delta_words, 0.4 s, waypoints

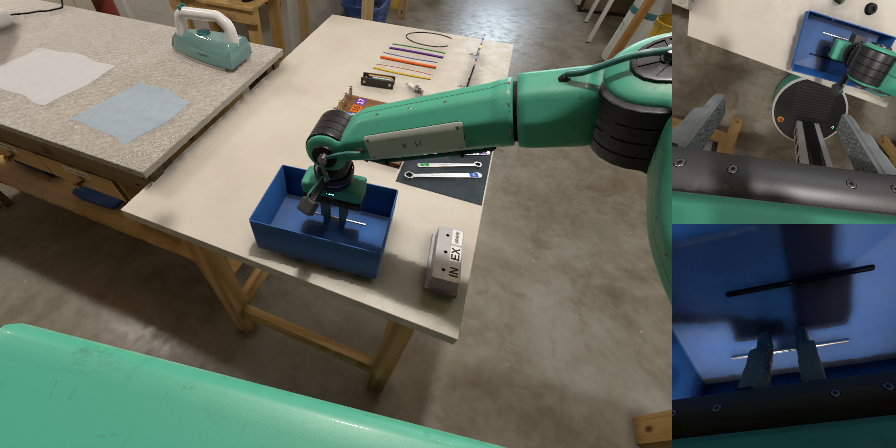R -2 531 428, 1 100 4, -96 0 29, 22. L -180 103 432, 0 100 0, 97 0 -22, 110. Camera 1359, 0 79 62, 100 0 0

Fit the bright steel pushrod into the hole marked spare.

R left 9 up 4 away 5 cw 24 tipleft 1 L right 0 tipaway 0
